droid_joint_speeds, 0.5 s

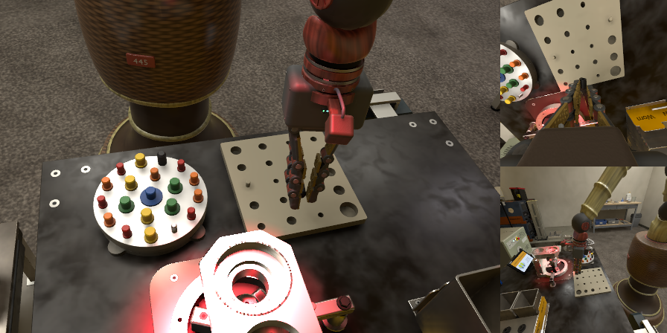R joints -34 23 35 83 -6 32 -149, 559 341 91, 12 2 -99, -14 99 0, 13. Torso joints 143. Base. Camera 920 265 547, -65 0 -76, -10 99 8

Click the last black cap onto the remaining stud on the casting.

[-0.19, -0.64, 0.88, -0.12, -1.66, -0.42, 1.80, 1.00, 0.000, 0.000, 0.000, 0.000]
